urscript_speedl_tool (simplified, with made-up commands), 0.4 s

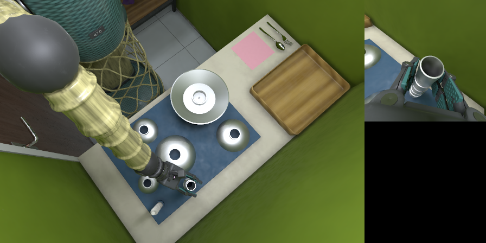R 37 910 -37, 70 62 -35, -44 -1 -90, 40. Camera 1116, 0 97 23, 100 0 0

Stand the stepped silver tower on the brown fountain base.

speedl(in_tool([0.043, 0.000, -0.033, 0.00, 0.00, 0.00]), a=5)
rq_move(210)
